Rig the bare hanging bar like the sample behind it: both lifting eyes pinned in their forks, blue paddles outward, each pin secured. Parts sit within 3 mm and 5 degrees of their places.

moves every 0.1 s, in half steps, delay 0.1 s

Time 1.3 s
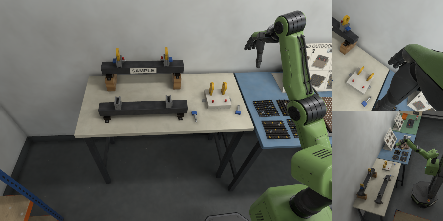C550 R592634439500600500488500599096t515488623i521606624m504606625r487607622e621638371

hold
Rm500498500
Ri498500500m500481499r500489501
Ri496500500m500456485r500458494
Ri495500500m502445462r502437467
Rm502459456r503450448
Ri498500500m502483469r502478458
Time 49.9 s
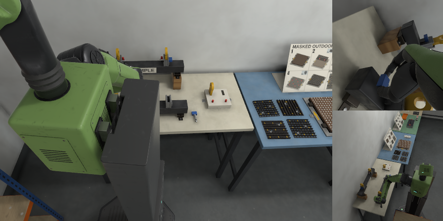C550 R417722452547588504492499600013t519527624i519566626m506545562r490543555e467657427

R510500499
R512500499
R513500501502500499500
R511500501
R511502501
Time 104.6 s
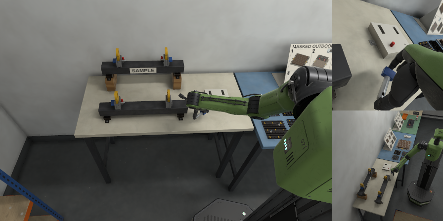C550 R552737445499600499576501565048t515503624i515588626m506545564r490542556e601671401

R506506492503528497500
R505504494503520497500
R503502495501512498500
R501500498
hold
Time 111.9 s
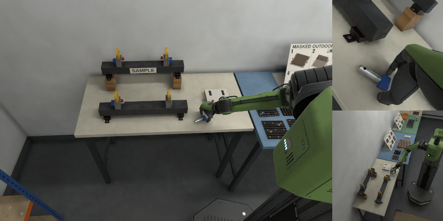C550 R560745446499600500454500589028t515517625i515576625m506544575r490540566e633659406

Rt500504500i500496500
Rt500505500i500495500
Rt500505500i500495500
Rt500505500i500495500
Rt500504500i500495500
Rt500505500i500495500
Rt500505500i500495500
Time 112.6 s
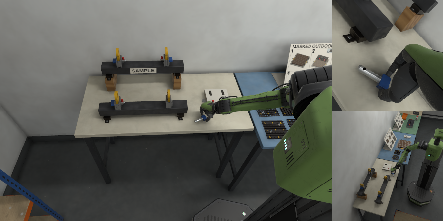C550 R560745446499600500454500589017t515524625i515569626m507544575r490540566e633659406

Rt500501500i500498500
Rt501512497i502488497m500500498r500500498
Rt502523492i504477491m500500497r500500497
Rt503531488i505469487m500500497r500500497
Rm500500497r500500497
Rt503531488m500500497r500500497
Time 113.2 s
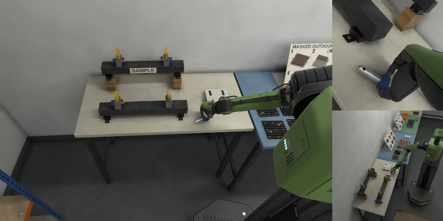C550 R560745446499600500454500589013t515527624i516566625m507544572r490540564e633659406

Rm500500497r500500497
Rm500500497r500500497
R500496500
R494476500502502501500m500500497r500501497
R484454501502506501500
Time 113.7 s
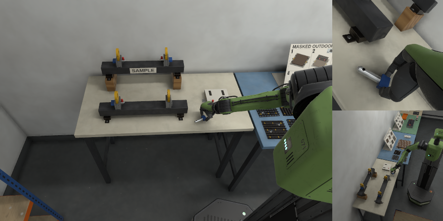C550 R560745446499600500454500589012t515528624i517566625m507544567r490540559e633659406

R461438501505516503500t504530488m500500497r500501498
R438430503505526503500
R425428507505532503500m500501498r500501499
R423432514503534503500
R423440530502534501500
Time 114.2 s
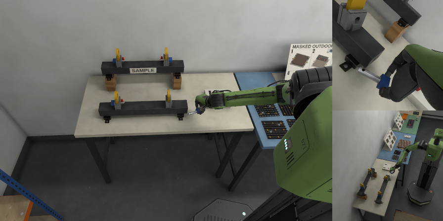C550 R548729447497600504470495595012t515528624i517566625m507544564r490542557e627659410

R430448545499534498500
R442460546499530496500
R459470539498522499500
R479484523500512500500t505530488r500501499
R496492507500504500500
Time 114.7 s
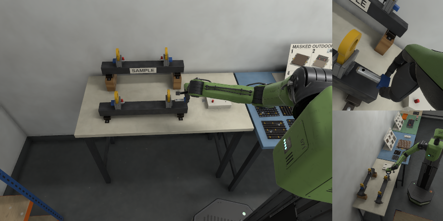C550 R531718457500600504498496600013t515528624i517566625m507545563r490542556e605664410

hold
hold
R499512502500498500500
R497522505498498499500
R497524503497496497500
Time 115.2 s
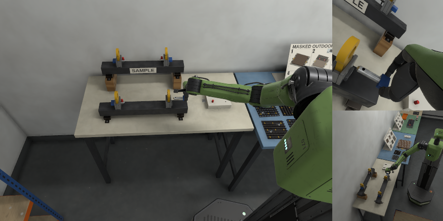C550 R531718458500600504499496600013t516528624i517566625m507545563r490543555e603664410

R494518502497496497500
R496510501
hold
hold
hold
R496500499499500498500
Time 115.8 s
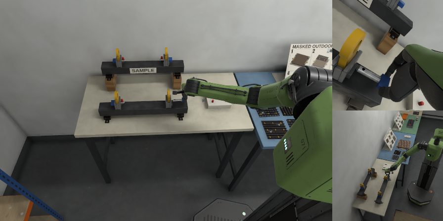C550 R530722459502600502497498600013t516528624i517566625m507545563r490543555e601665409

R491500498497498497500
R487500498
R487500499
R489500499498500501500
R489502499
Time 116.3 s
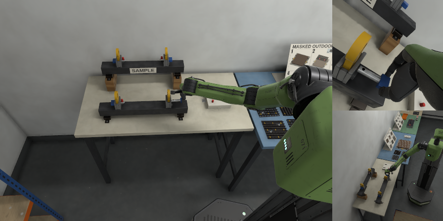C550 R528722459503600500496500600013t516528624i517566625m507545563r490543555e598665409

R489502499498500501500t505530488
R487500499498500501500
R487500499498500501500
R489500499498500501500
R489500499
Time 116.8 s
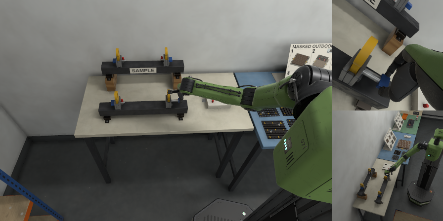C550 R524722459503600498496502600013t517528624i517566625m507545563r490543555e594666408

R489500499498500499500
R487500499
R487500499498500501500
R487500499
R489500499498500501500
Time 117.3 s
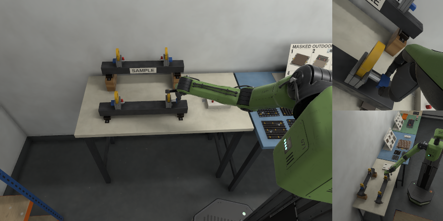C550 R521723458503600496496504600013t517528624i517566625m507545563r490543555e591666407

R489498499499500502500
R489498499
R489500499499500502500
R489500499499500502500
R489498499499500504500
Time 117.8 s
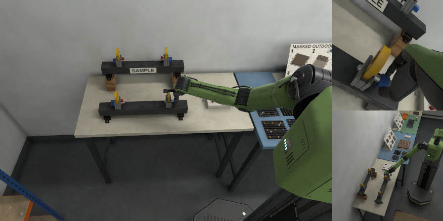C550 R518723458501600495496505600013t517528624i517566625m507545563r490543555e588666407

R489498499
R489500499
R487500499499498502500
R487500499
R489498499499500502500
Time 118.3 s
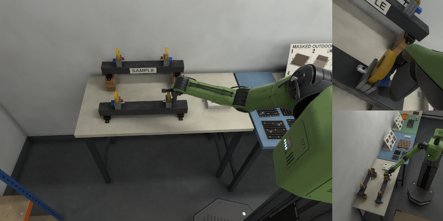C550 R515723458499600494495506600013t517528624i517566625m507545563r490543555e586666406

hold
R496498499
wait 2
Rt503516496i501484495
R496498499t501500500i500499500
Rt500499500i500501500
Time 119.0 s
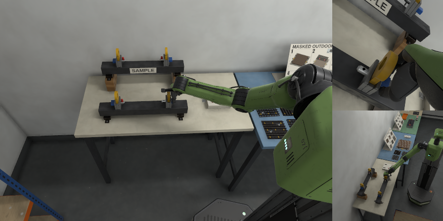C550 R515723458498600494495506600013t516527624i516566625m507545563r490543555e585666406

R498500499t501498500i501503500
Rt501497500i501503500
Rt500492500i500507500m500499503r500499503
Rt499493500m500499506r500499505
Rt499496500i499503500m500500506r500499506
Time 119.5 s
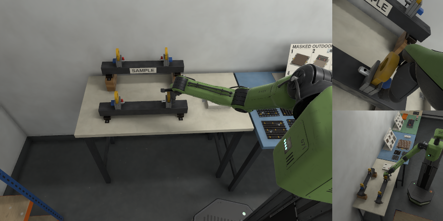C550 R514723458498600494495506600023t516521624i517573626m507544565r490542557e585666406

Rm500500506r500499505
Ri499500500m500499505r500499505
Rr500499504
Rm500500502r500499503
hold
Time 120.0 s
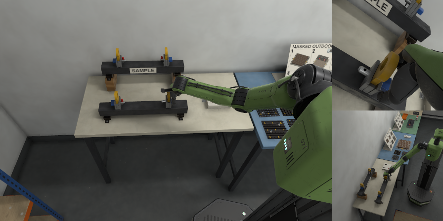C550 R514723458498600494495506600026t515518624i515575626m507543573r490541565e585666406

hold
R513480501503500497500
R530464502507502494500
R557468509507508488500
R578482517505512480500
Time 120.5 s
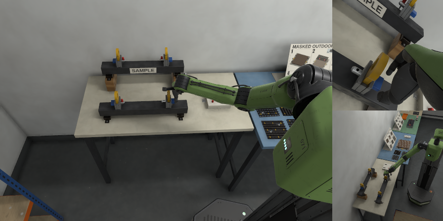C550 R518718458501600497496503600026t515518624i515575626m507544574r490540566e588665407

R588498523503514474500
R588510524500516471500
R590514524500516471500
R590512524500516471500
R593512525500516473500
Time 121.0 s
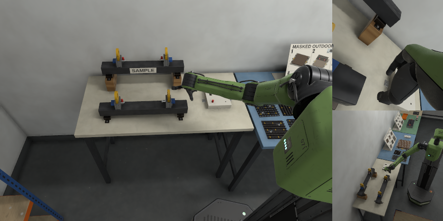C550 R543719464524597497511500599026t515518624i515575626m507544574r490540566e596663412

R593512525500516473500
R594512523500516473500
R592510521499516473500
R576506518498512478500
R558502512499510484500
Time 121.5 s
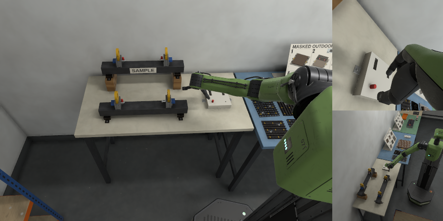C550 R568722471546588491525496597026t515518624i515575626m507544574r490540566e602660415

R531500506
R513500501
R502500499499500498500
hold
R500498500500500500500
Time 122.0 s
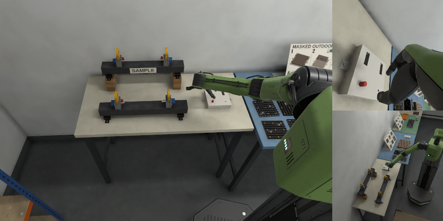C550 R574722472551585489528495596026t515518624i515575626m507544574r490540566e603659416

hold
R500502500t500505500i500495500
R500516500499500502500i500494500
R498532499497500505500t500505500i500494500
R498546499496500507500t500504500i500495500
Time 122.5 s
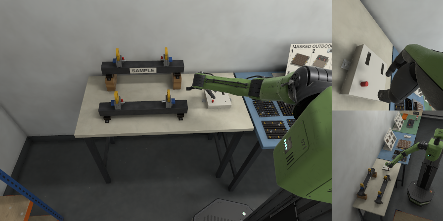C550 R574724472550586489528496596020t515522624i515570626m507544574r490540566e603659416

R500552500494500508500t500504500
R501546502496502507500t500501500
R500534500497502505500t500508498i501491498m500500499r500500499
R500522500499500504500t500502500i500499500m500500501r500500501
R500514500r500500501
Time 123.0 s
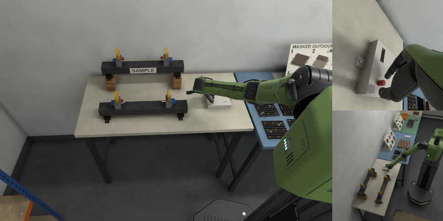C550 R573736472545588485529501596009t515529624i516562625m507544573r490540566e598662413

hold
R499502498500500500500
Rr500500499
R500500500
Rt500504500i500495500
Rt500505500i500494500
Rt500505500i501494500
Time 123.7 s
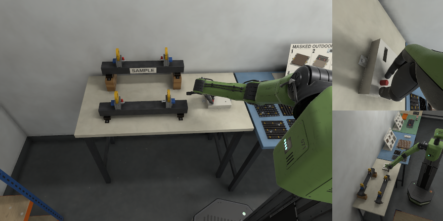C550 R573737472544588485529502596011t515528624i515564626m507544575r490540566e598662413

Rt500505500i501493500
Rt500505500i501494500
Rt500505500i500496500
Rt500506498i501492497m500500499
Rt501512495i502486494m500500497r500500497
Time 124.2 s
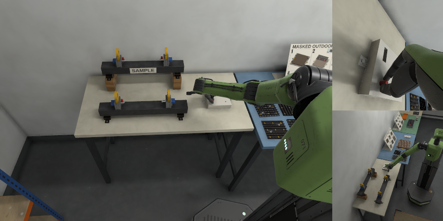C550 R573737472544588485529502596002t515534625i516558627m507544575r490540566e598662413

Rt501517493i503481492
Rm500500497r500500497
Rm500500497r500500497
Rt502517494m500500497
Rm500500497r500500497
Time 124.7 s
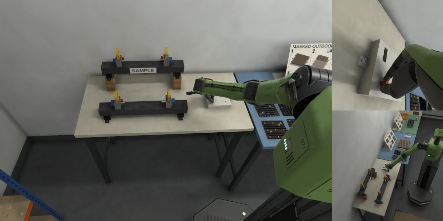C550 R573737472544588485529502596000t515535624i516556626m507544570r490540561e598662413

hold
Rm500500497r500501497
R499500498
Rm500500497r500501498
hold
Rm500500497r500501499
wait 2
R498478499501496498500
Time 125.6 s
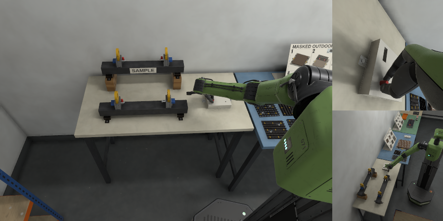C550 R573737472544588485529502596000t515535624i516556626m507544563r490542556e598662413

R494452502504494493500
R489426512504496491500
R481412522504500491500
R476408532502504491500
R475406536500506492500
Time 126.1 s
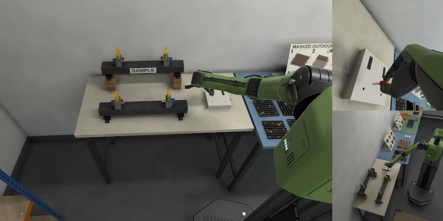C550 R571721475550586489526497596000t515535624i516556626m507544563r490542556e600659416

R478406538498508492500
R479406537497508497500
R479406535498506499500
R480408533498506501500
R484422525499506502500
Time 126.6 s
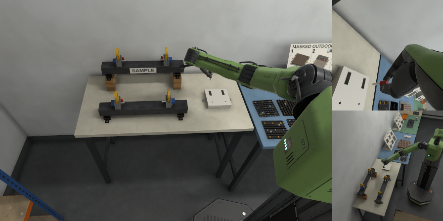C550 R564696485552584484532498595000t515535624i516556626m507544563r490542556e592649424

R489442520
R495468510501502502500
hold
hold
hold
R500500500 B500500504
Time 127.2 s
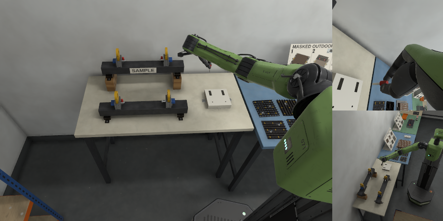C550 R562685488550585482535499594000t515535624i516556626m507544563r490542556e588643428

B500500516
B500500533
R495500497 B500500549
B500500560
R497498497500498500500 B500500567
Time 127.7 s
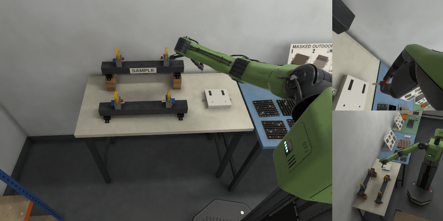C550 R548686484551585487527499596000t515535624i516556626m507544563r490542556e578643426

R499498496 B500500570
B500500568
B500500561
B500500550
R502500501 B500500536
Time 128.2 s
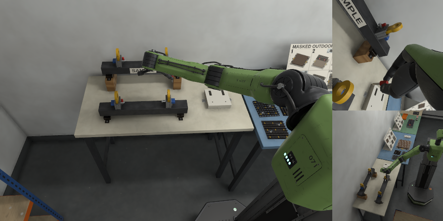C550 R507686463553585500502499600000t515535624i516556626m507544563r490542556e552643414

R503500503 B500500519
hold
R503500503500502500500
hold
hold
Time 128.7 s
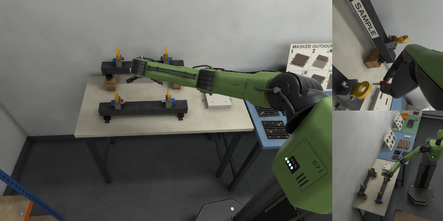C550 R497686456553584503495499600000t515535624i516556626m507544563r490542556e545643410

hold
R502518499
R507538502501500502500
R509560504501500504500
R510570505502498506500
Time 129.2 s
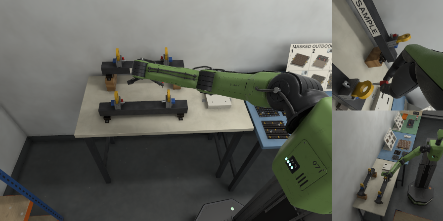C550 R498690456553585503496499600000t515535624i516556626m507544563r490542556e545644410

R509574504500498506500
R509568502500498506500
R506554500500498506500
R504542501500498506500
R501526502
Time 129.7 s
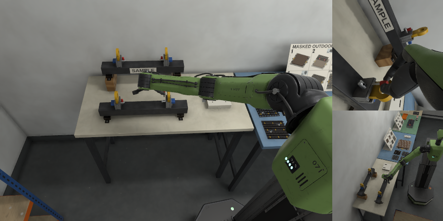C550 R500707457549587504494498600000t515535624i516556626m507544563r490542556e547650407

R500516500499500502500
hold
hold
hold
R500502500500498500500
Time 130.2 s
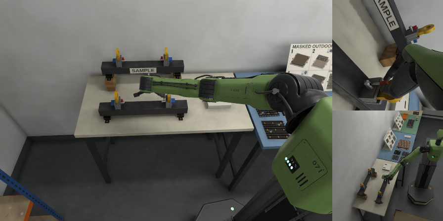C550 R500712457547588504494499600000t515535624i516556626m507544563r490542556e547651406

R499506498501496502500
R499508496501494502500
R499508496500494500500
R499510498500494500500
R500512500500494500500
